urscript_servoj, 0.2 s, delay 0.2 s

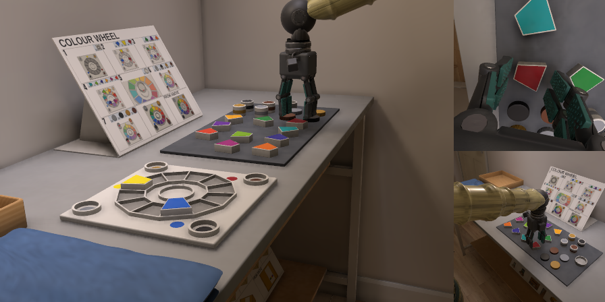R joints 139 65 26 106 -76 -68 -60, 665 -514 56, 0 0 -100, 100 -6 0, 58. Torso joints 553. Camera 143 639 343, 52 -80 -30, -85 -53 -3
servoj([2.4283, 1.1331, 0.4478, 1.8438, -1.3189, -1.1944, -1.0455])
rq_move(122)
set_torso([0.553])

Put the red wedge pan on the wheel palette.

servoj([2.4178, 1.1321, 0.4422, 1.8442, -1.3235, -1.1795, -1.0358])
